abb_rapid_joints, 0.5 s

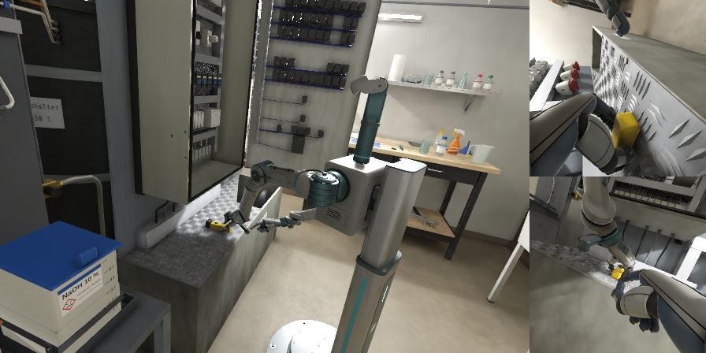R joints 20 35 122 78 -34 -13 -84, 518 -21 522, 18 54 -82, 76 46 47, 0, tips 33 78 94, 29 110 115, 5 29 74, -8 26 69, -19 28 64. L joints 88 -3 10 65 -17 34 -74, 676 112 541, 58 38 -72, -54 84 1, 29, tips 15 -20 122, 24 -63 123, 6 -64 121, -8 -30 75, -17 -31 68. Torso joints 666. Camera -351 972 1352, 63 -70 -34, -71 -69 12
T_ROB_R: MoveAbsJ [19.9,34.7,122.4,78.0,-33.8,-13.1,-84.1], vmax, fine, tool0;
T_ROB_R: g_MoveTo 0.0;
T_ROB_R: Set_thumb [33.1,78.3,94.5];
T_ROB_R: Set_index [29.2,110.2,115.4];
T_ROB_R: Set_middle [5.4,29.1,74.4];
T_ROB_R: Set_ring [-7.9,26.5,69.3];
T_ROB_R: Set_little [-18.9,28.4,64.2];
T_ROB_L: MoveAbsJ [88.4,-2.7,9.5,64.7,-17.3,34.2,-74.5], vmax, fine, tool0;
T_ROB_L: g_MoveTo 28.7;
T_ROB_L: Set_thumb [15.0,-19.7,121.7];
T_ROB_L: Set_index [24.1,-62.8,122.9];
T_ROB_L: Set_middle [5.7,-64.0,121.2];
T_ROB_L: Set_ring [-8.3,-30.3,75.4];
T_ROB_L: Set_little [-17.4,-31.0,67.5];
Set_torso [666.3];

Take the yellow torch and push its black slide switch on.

T_ROB_R: Set_thumb [32.8,78.3,94.4];
T_ROB_R: Set_index [29.2,110.0,115.4];
T_ROB_R: Set_middle [5.4,29.1,74.5];
T_ROB_R: Set_ring [-8.0,26.4,68.6];
T_ROB_R: Set_little [-18.5,28.6,64.4];
T_ROB_L: MoveAbsJ [88.4,-2.7,9.5,64.7,-17.3,34.3,-74.5], vmax, fine, tool0;
T_ROB_L: g_MoveTo 13.0;
T_ROB_L: Set_thumb [18.8,-52.7,109.9];
T_ROB_L: Set_index [20.3,-42.2,115.6];
T_ROB_L: Set_middle [5.7,-50.0,116.2];
T_ROB_L: Set_ring [-8.1,-28.4,68.4];
T_ROB_L: Set_little [-15.7,-29.3,60.9];
